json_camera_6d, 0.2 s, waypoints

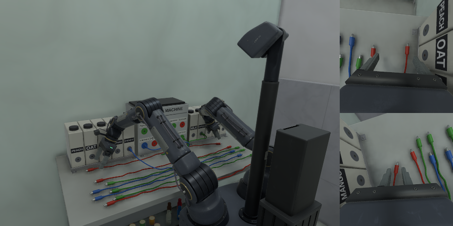R 333 165 1524, 45 80 39, 32 26 -91, 29. L -369 255 1136, -45 89 -1, -51 -25 83, 96. Base. Camera 632, 3 -96 -27
{"right": {"position": [0.333, 0.165, 1.524], "rotation": [0.834, -0.534, 0.135, 0.317, 0.265, -0.911], "gripper": 0.029}, "left": {"position": [-0.369, 0.255, 1.136], "rotation": [-0.734, -0.379, -0.564, -0.505, -0.252, 0.826], "gripper": 0.096}, "base": [0.000, 0.000, 0.000]}

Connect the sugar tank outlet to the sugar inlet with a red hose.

{"right": {"position": [0.335, 0.169, 1.518], "rotation": [0.835, -0.534, 0.134, 0.317, 0.267, -0.910], "gripper": 0.069}, "left": {"position": [-0.379, 0.268, 1.137], "rotation": [-0.734, -0.379, -0.564, -0.505, -0.251, 0.826], "gripper": 0.093}, "base": [0.000, 0.000, 0.000]}
